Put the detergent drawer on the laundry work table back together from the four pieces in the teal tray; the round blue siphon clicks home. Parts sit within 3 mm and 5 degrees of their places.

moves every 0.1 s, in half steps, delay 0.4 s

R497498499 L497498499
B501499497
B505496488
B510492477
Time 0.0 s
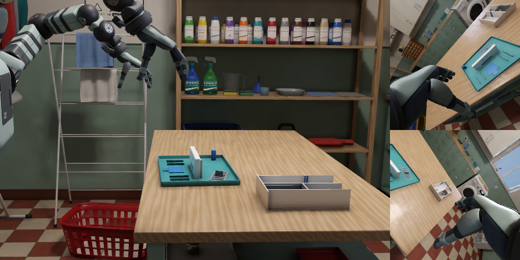C510 R482520516500600500598500521081t513490603i518589604m503590605r489590602e410474463 L452537636500600499402500481080t513510603i518411604m503411605r489410602e368488659

B515488465
B519484455
B523481445
B525478437
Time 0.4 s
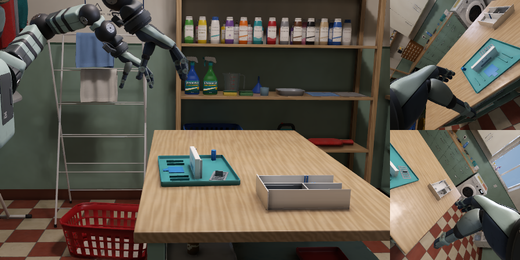C510 R482519511500600499599500517081t513490603i518589604m503590605r489590602e410474459 L457537632500600499401500484080t513510603i518411604m503411605r489410602e374488657

B527476431
B529474427
B531473424
R498500497 B531473423
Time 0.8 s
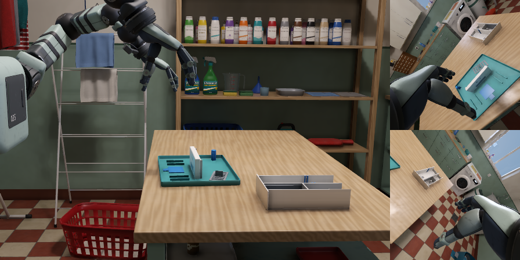C510 R487520482500600500600500501081t513490603i518589604m503590605r489590602e406474444 L481537606499600499400499500080t513510603i518411604m503411605r489410602e403488645

B531473423
B529474426
B527476432
B525478438
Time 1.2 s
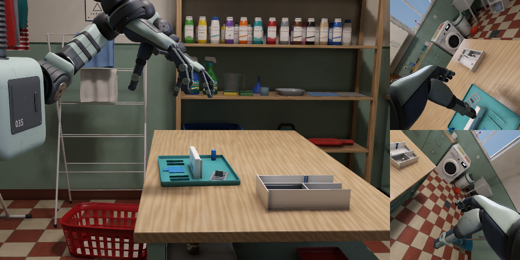C510 R484520442500600500598500478081t513490603i518589604m503590605r489590602e397474423 L507537564499600499403499523080t513510603i518411604m503411605r489410602e439488620

B522481445
B519485453
B515488464
B510492476
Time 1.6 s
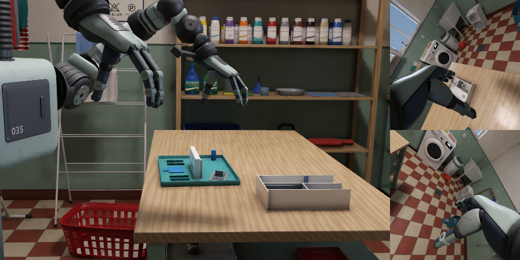C510 R473520406500600500591500458081t513490603i518589604m503590605r489590602e383474407 L521537521499600500410499543080t513510603i518411604m503411605r489410602e467488590

B505496487
hold
hold
L499500503
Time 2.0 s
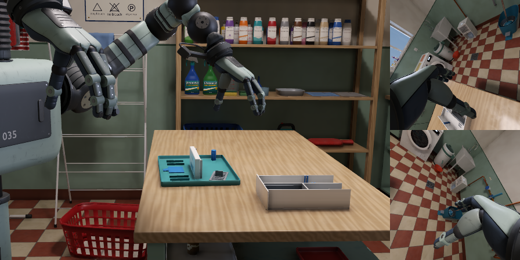C510 R464520388500600500585500448081t513490603i518589604m503590605r489590602e375474399 L525537496499600500415499553080t513510603i518411604m503411605r489410602e479488571

hold
hold
hold
hold
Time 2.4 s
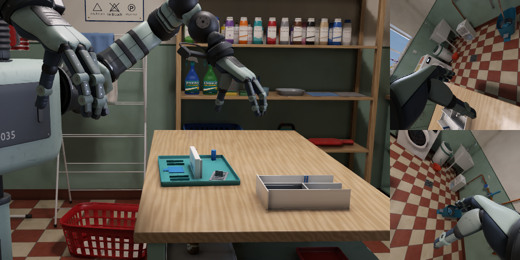C510 R463520388500600500585500447081t513490603i518589604m503590605r489590602e375474399 L524537496499600500416500554080t513510603i518411604m503411605r489410602e480488570

hold
hold
hold
R497504499 L497504499
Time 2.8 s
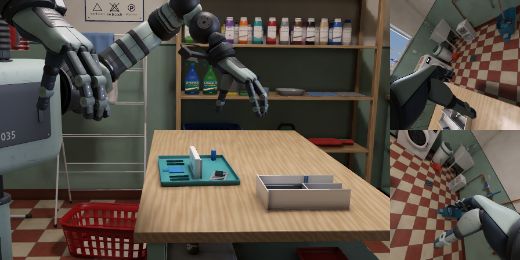C510 R463520387500600500585500447081t513490603i518589604m503590605r489590602e375474399 L525537495499600500416499554080t513510603i518411604m503411605r489410602e480488570

R497516499e504518500 L497516499e501518497
R498534501e503536501 L498532501e501536497
R498546501e503544501 L498544501e502544499
R498548501e502544496 L498548501e503544498
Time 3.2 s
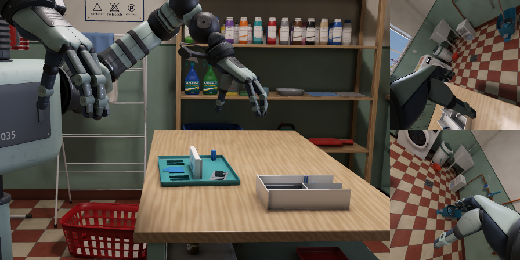C510 R463520387500600500585500447081t513490603i518589604m503590605r489590602e375474399 L525537495499600500416500554080t513510603i518411604m503411605r489410602e480488570

R497544499e502544496 L498546501e503542498
R496538500e503540501 L498538501e501540497
R497524502e503534505 L497524499e498534497
R498508501
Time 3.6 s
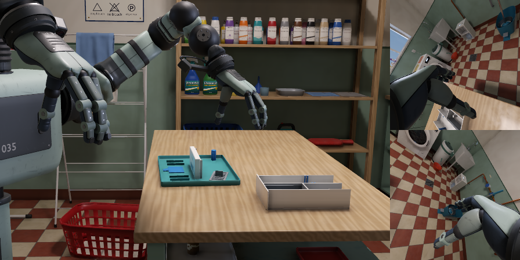C510 R463530388500600500585500447081t513490603i518589604m503590605r489590602e375483398 L525547495499600500416499554080t513510603i518411604m503411605r489410602e480497570

hold
L497498502
hold
L498500501
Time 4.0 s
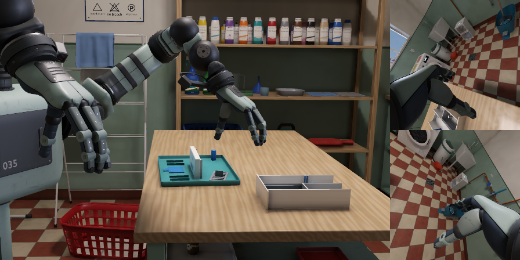C510 R463536387500600500585500447081t513490603i518589604m503590605r489590602e375490399 L525553495499600500416499554080t513510603i518411604m503411605r489410602e480504570

B498499499
B490493493
B479486484
B472482480
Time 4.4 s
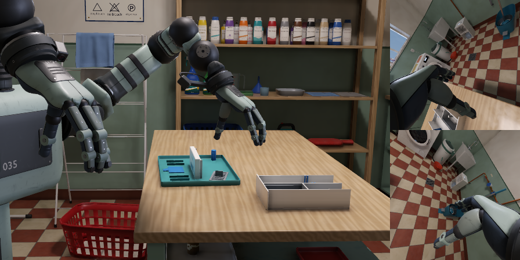C510 R463535387500600500585500447081t513490603i518589604m503590605r489590602e375489399 L525552495499600500416500554080t513510603i518411604m503411605r489410602e480503570

B475484482
B487491491
hold
hold
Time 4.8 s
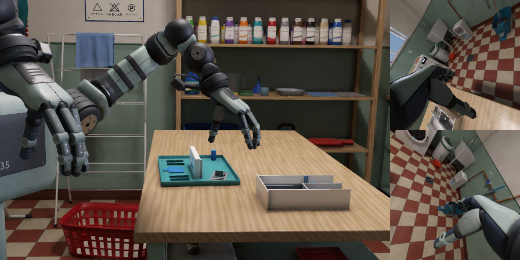C510 R450535384500600500583500444081t513490603i518589604m503590605r489590602e361489399 L516553490499600500418499557080t513510603i518411604m503411605r489410602e473503567

hold
hold
hold
R487496501
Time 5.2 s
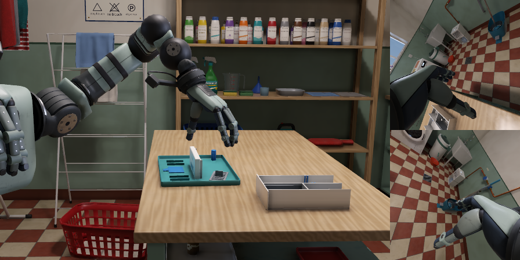C510 R444536383500600500582500443081t513490603i518589604m503590605r489590602e357489399 L511553487499600500419499558080t513510603i518411604m503411605r489410602e470504565

hold
hold
hold
hold
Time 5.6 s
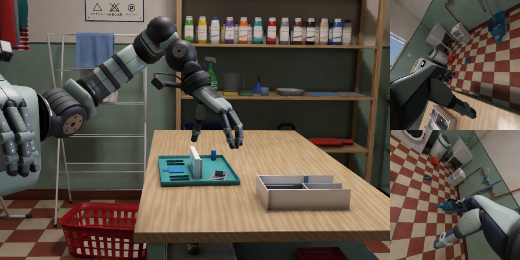C510 R443535383500600500582500443081t513490603i518589604m503590605r489590602e356489399 L510552488500600500419500558080t513510603i518411604m503411605r489410602e470503565

B504493506
B511482515
B517473521
B516475519
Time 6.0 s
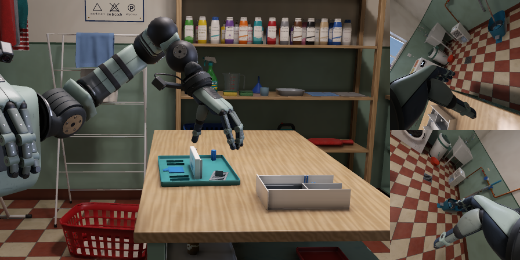C510 R444536383500600500582500443081t513490603i518589604m503590605r489590602e356489399 L511553487499600500419499558080t513510603i518411604m503411605r489410602e470503565

B509486511
hold
hold
hold
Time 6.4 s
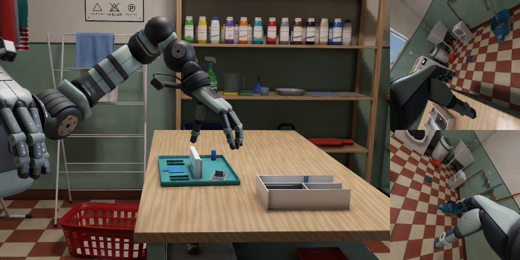C510 R449536375500600500585500447081t513490603i518589604m503590605r489590602e361490387 L511553483499600500416499554080t513510603i518411604m503411605r489410602e467503558

hold
hold
hold
hold
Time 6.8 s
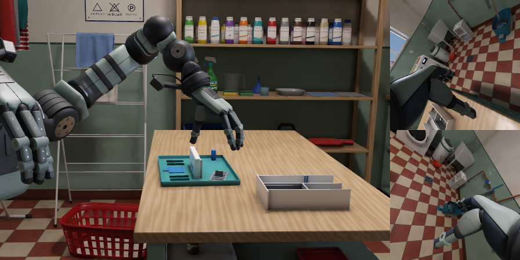C510 R449534378500600499585500448081t513490603i518589604m503590605r489590602e361489387 L511552485499600499416500554080t513510603i518411604m503411605r489410602e466504559

hold
hold
hold
B502507499
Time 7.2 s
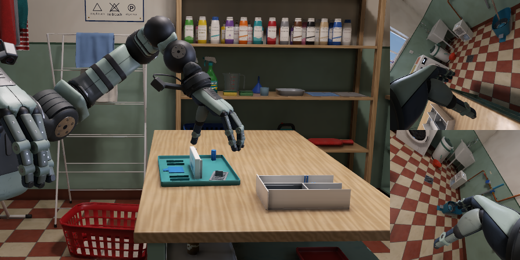C510 R450536375500600500585500447081t513490603i518589604m503590605r489590602e361489387 L511553483499600500416499554080t513510603i518411604m503411605r489410602e466503558

B505520496
B508534493
B509539493
B508535494
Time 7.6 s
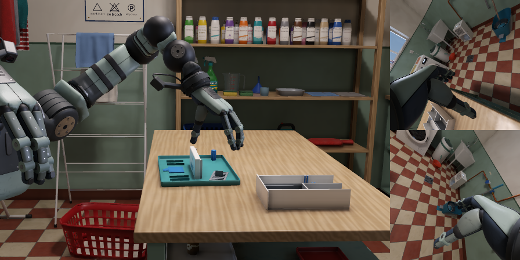C510 R450536376500600500585500447081t513490603i518589604m503590605r489590602e362489387 L511552484499600500416500554080t513510603i518411604m503411605r489410602e467503559

B505523496
hold
hold
hold
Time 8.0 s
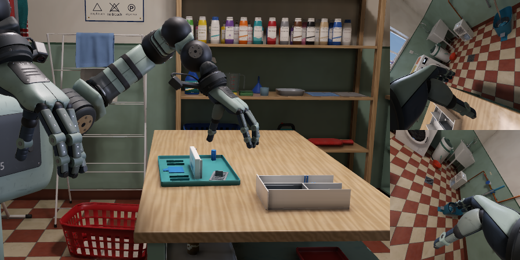C510 R460535387499600499584500446081t513490603i518589604m503590605r489590602e371489399 L524553493499600499417499555080t513510603i518411604m503411605r489410602e479504568

hold
hold
hold
hold
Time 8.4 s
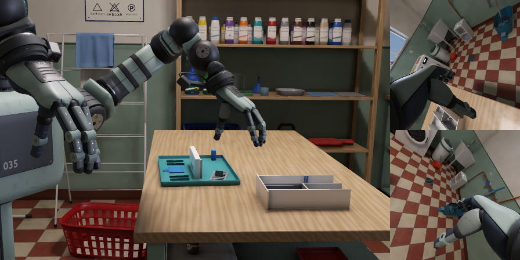C510 R459536386500600500584500445081t513490603i518589604m503590605r489590602e372490400 L523552492500600500417500556080t513510603i518411604m503411605r489410602e481503569

hold
hold
hold
hold
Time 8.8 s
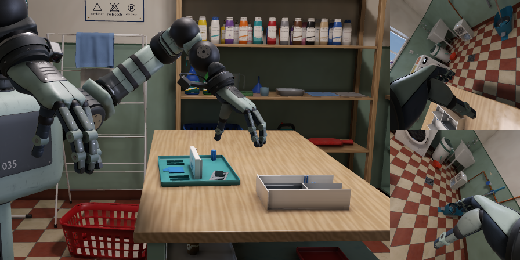C510 R461535387500600500584500445081t513490603i518589604m503590605r489590602e372489400 L525553494499600500417499556080t513510603i518411604m503411605r489410602e481503569

Li499500500m500510501r500506501
Li497500500m500536490r500528499
Li496500500m501550470r501552479
Li496500500m502539462r502549457
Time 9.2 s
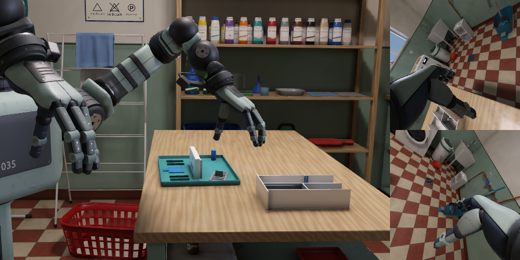C510 R460535387500600500584500445081t513490603i518589604m503590605r489590602e372489400 L524553493499600500417500556080t513510603i518411604m503411605r489410602e481503569

Lm502519470r500528459
Lr500505474
Lm500502494r501499491
Lm500500495r501500495
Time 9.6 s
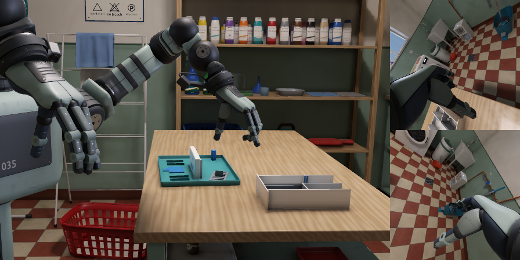C510 R460535387500600500584500445081t513490603i518589604m503590605r489590602e372489400 L524553493499600500417500556063t513510603i514411604m504459580r491460584e481503569

L497498502500492500500t500497501i500503501
L497498507500478500500t500494501i500507500
L494498509499464498500t500491500i500510496
L493498511499450498500t500490495i500510491e484458463
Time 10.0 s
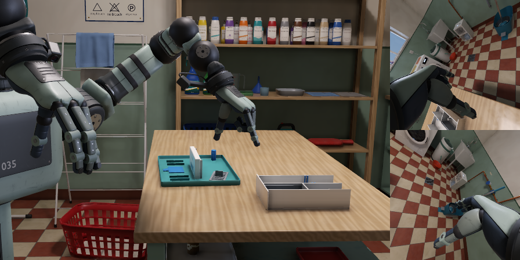C510 R460535387500600500584500445081t513490603i518589604m503590605r489590602e372489400 L524553493499600500417500556060t513511603i513412604m505464564r491466557e481503569

L492498514500440500500t500489490i500509488e470438448
L492498517500438500500t500489487i500509490e459432439
L492498517499438498500t500490490i500509494e455438432
L493498519499438498500t500492495i500503498e453444426
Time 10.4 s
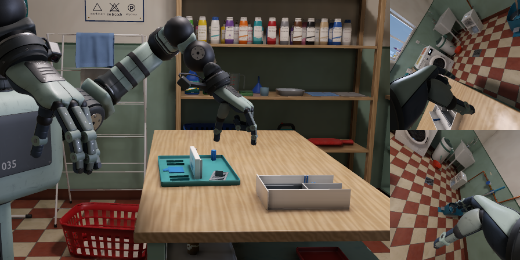C510 R460535387500600500584500445081t513490603i518589604m503590605r489590602e372489400 L524553495499600499406500533045t513501604i513424601m505463562r492466555e479498565

L492498521500438500500t500497498i501503499e454454423
L492498524500438500500t500497500i500501500e462466425
L490500525499438498500t500495499i501506499m500500499r500500499e463474426
L488500526499438498500t500500499i500501500m500500501r500499500e470482429
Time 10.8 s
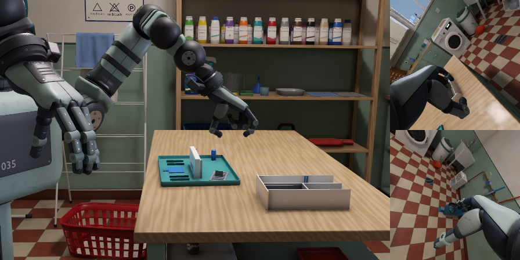C510 R460536387500600500584500445081t513490603i518589604m503590605r489590602e372489400 L522553498500600499401500487027t513488591i513434592m505463562r492466555e469484551

L486502530500440500500t500498499i500503499m499500500e472490433
L486504535500440500500t500501500i499498500m500500501r500500501e474494436
L485504540500440500500t501500500i500499500e479498445
L484504546499438498500t500500501e489502457
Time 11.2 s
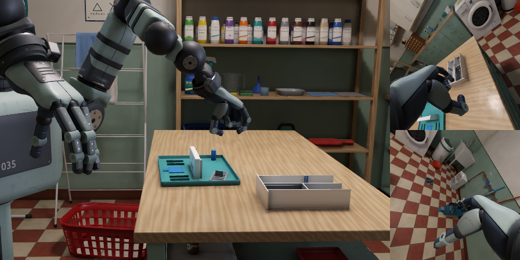C510 R460536387500600500584500445081t513490603i518589604m503590605r489590602e372489400 L520553504500600500418500443021t513484590i514438591m505463562r492466555e460478536

L479508556499438498500e492502469
L474512571498440501500e499502491
L469514586498446501500e499498510
L464518596500454500500e501494532
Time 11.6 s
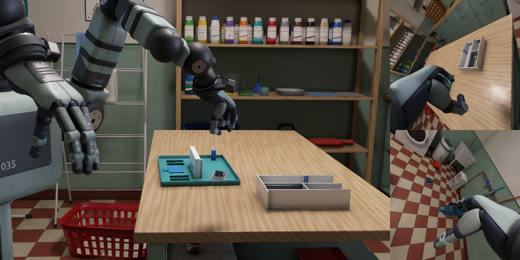C510 R460536387500600500584500445081t513490603i518589604m503590605r489590602e372489400 L517554512500600500452500412022t514485590i514437591m505463563r492466556e456477524

L461522600500466500500e504494552
L463526602500476500500
L463528599501484502500
L468526591501490502500e487494539
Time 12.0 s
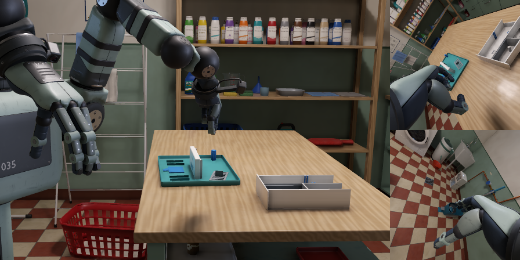C510 R460536387500600500584500445081t513490603i518589604m503590605r489590602e372489400 L511557529501600500492500400022t513485591i514437591m505463563r492466556e455476527

L469526586500494500500e461486475
L466528585e459488450
L462528590502498499500e481496477
L464534596500498500500e504502507
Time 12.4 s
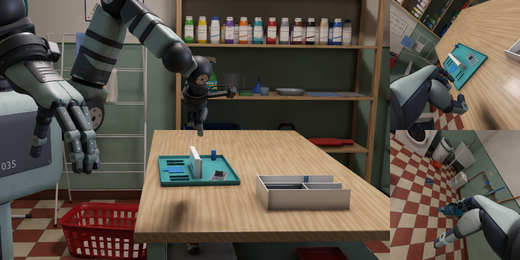C510 R460535387500600500584500445081t513490603i518589604m503590605r489590602e372489400 L504563551500600500506500400022t513485591i514437591m505463563r492466556e453475540

L465540598e517504508
L465542598e530508502
L464542593e543514501
L465544591e556522507
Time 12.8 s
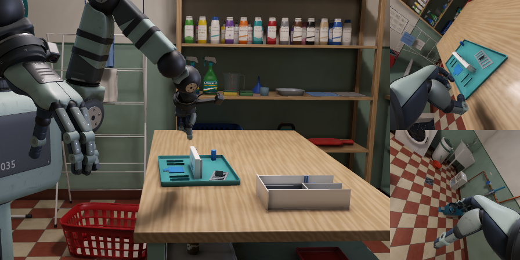C510 R460536386500600500584500445081t513490603i518589604m503590605r489590602e372489400 L496570570500600500508500400022t513485591i514437591m505463563r492466556e448474535

L465548591e566530515
L465552591e574540527
L468554589e575546536
L473546574e556542547
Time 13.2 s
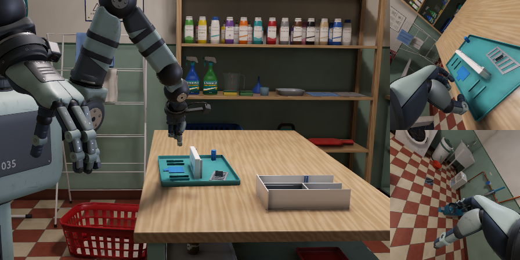C510 R460535387500600500584500445081t513490603i518589604m503590605r489590602e372489400 L489580591500600499508500400022t513485591i514437591m505463563r492466556e457477537

L479538556
L485526536
L488516522
hold
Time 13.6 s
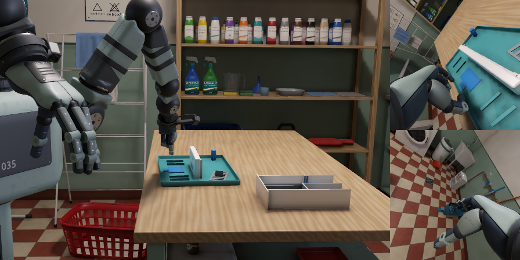C510 R460536387500600500584500445081t513490603i518589604m503590605r489590602e372489400 L483591609500600500508500400022t513485591i514437591m505463563r492466556e471485545

L498502501
hold
L497498499
hold
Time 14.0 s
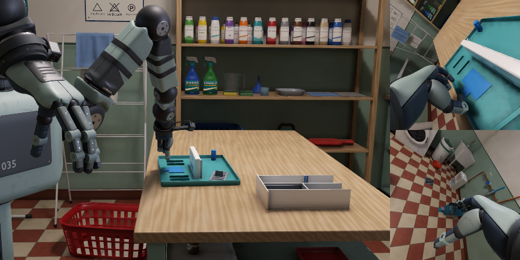C510 R460535387500600500584500445081t513490603i518589604m503590605r489590602e372489400 L481595615500600500508500400022t513485591i514437591m505463563r492466556e474488552

hold
hold
hold
hold
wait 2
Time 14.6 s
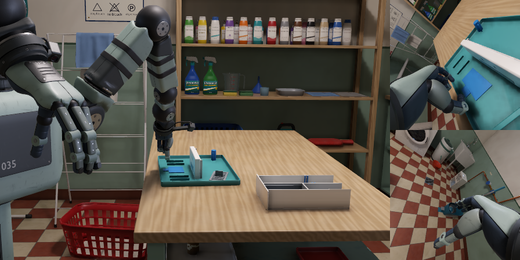C510 R460535387500600500584500445081t513490603i518589604m503590605r489590602e372489400 L481595615500600500508500400022t513485591i514437591m505463563r492466556e474488552

hold
L494512506503500501500
L490528511
L492536510
L494534506
L495530503
L497524499
L497516499
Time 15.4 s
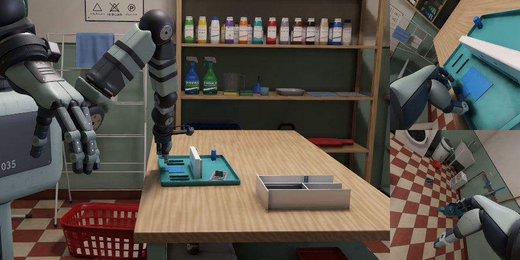C510 R460535387500600500584500445081t513490603i518589604m503590605r489590602e372489400 L479600616500600501508501400022t513485591i514437591m505463563r492466556e477492555

L498508501
L500504500
hold
Lt501501500
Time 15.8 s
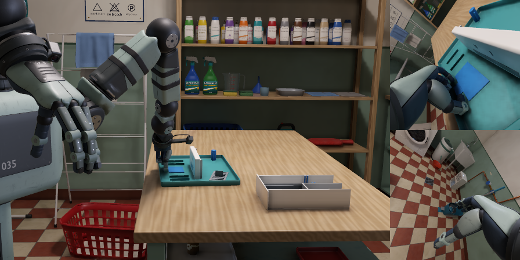C510 R460535387500600500584500445081t513490603i518589604m503590605r489590602e372489400 L479606617500600501508501400022t513485591i514437591m505463563r492466556e480496558

hold
Lt501499500i500501500
Lt501496501i500504501
hold
L497502499t501496501i501504501
L497502499500500500500i501505500
Lt500498500i500505500
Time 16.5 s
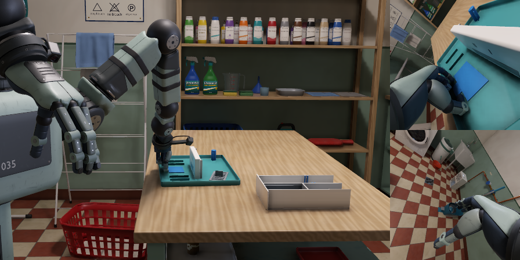C510 R460536387500600500584500445081t513490603i518589604m503590605r489590602e372489400 L479606617500600501508501400021t513484590i514437591m505463563r492466556e480497558

Lt500498500i500505500
Lt500497500i500505500
Lt500499500i500501500
Lt500498499i500502499m500500499r500500499
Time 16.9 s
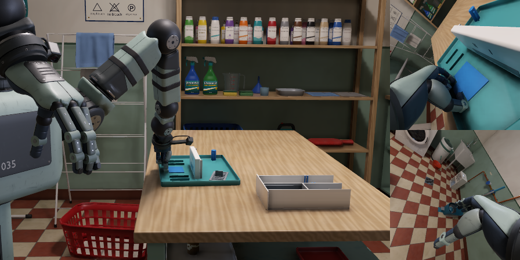C510 R460536387500600500584500445081t513490603i518589604m503590605r489590602e372489400 L479606617500600501508501400015t514481591i515443591m505463563r492466556e480497558

Lt500497499i500503499m500500497r500500497
hold
Lt501496499i501505499m500500497
Lm500500497r500500498
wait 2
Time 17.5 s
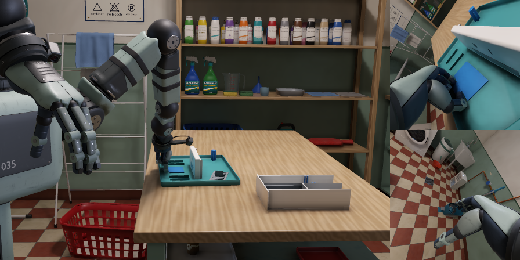C510 R460536387500600500584500445081t513490603i518589604m503590605r489590602e372489400 L479606617500600502508502400012t514479590i514445591m505463561r492466554e480497558

L498496501t500497499m500500497r500500498
L497488499
L497480499
L497474499m500499498r500499498
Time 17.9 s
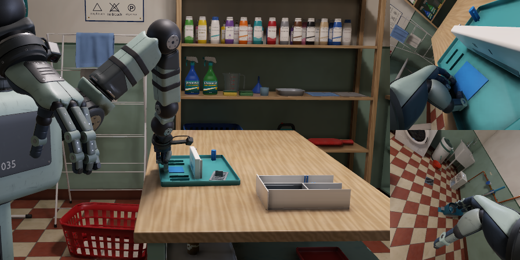C510 R460536387500600500584500445081t513490603i518589604m503590605r489590602e372489400 L479606617500600502508502400012t514479591i515445592m505463558r492466552e480497558

L497468499
L497464499
L498464501500498500500
L498466501e492484472
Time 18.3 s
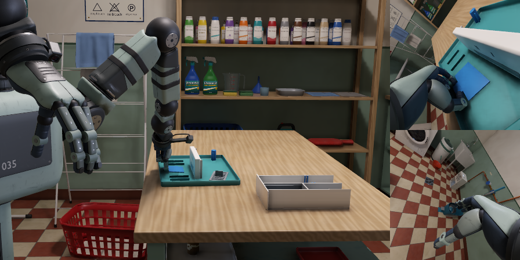C510 R460535387500600500584500445081t513490603i518589604m503590605r489590602e372489400 L479603617500600501508501400012t515479591i515445592m505463555r492466550e478494556

L498472501e500492469
L497480499e503496475
L497490499
hold
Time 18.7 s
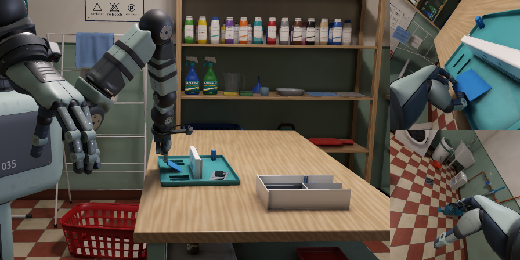C510 R460535387500600500584500445081t513490603i518589604m503590605r489590602e372489400 L479596617500600501509501400012t515479591i515445592m505462554r492465549e475489552

hold
hold
hold
Lr500501501
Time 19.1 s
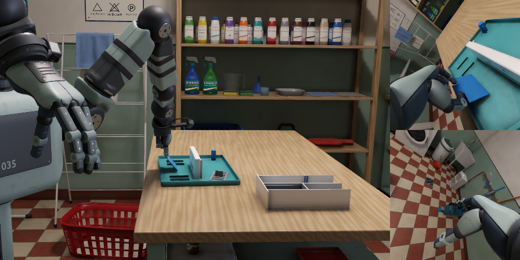C510 R460536387500600500584500445081t513490603i518589604m503590605r489590602e372489400 L479593617500600501509502400012t515479591i515445592m505462554r492465549e475489548

hold
hold
Lr500501501
hold
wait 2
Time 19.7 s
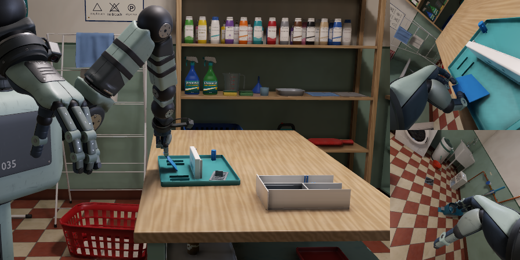C510 R460535387500600500584500445081t513490603i518589604m503590605r489590602e372489400 L479593617500600501509501400012t515479591i515445592m505462554r492467550e475489549

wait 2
L506494501498500515500
L515488502497500533500
L527484502496500545500
L533482503495500555500
L535482504492500559500
L533480503491500557500
L526462500494504546500
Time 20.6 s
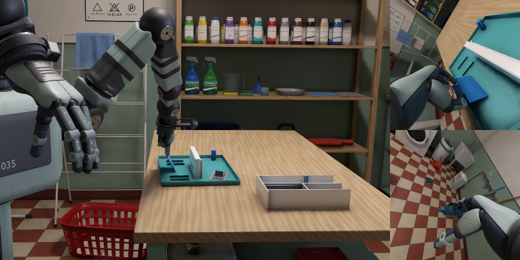C510 R460535387500600500584500445081t513490603i518589604m503590605r489590602e372489400 L481591617483599500509501400012t515479591i515445592m505462554r492467550e480493544

L523438492498510530500
L531420478500526514500
L540416465499542503500
L548430456500554500500
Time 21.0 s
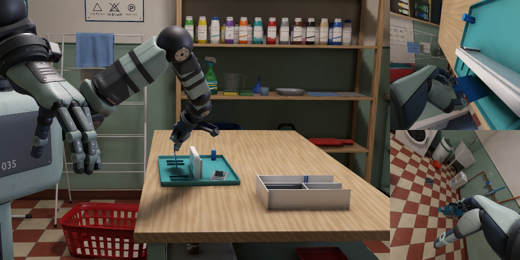C510 R460536387500600500584500445081t513490603i518589604m503590605r489590602e372489400 L488587618444582496508500400012t515479591i515445592m505462554r492467550e491505538

L554450454502560499500
L558464454502560499500
L558474454500560500500
L557480455500560500500
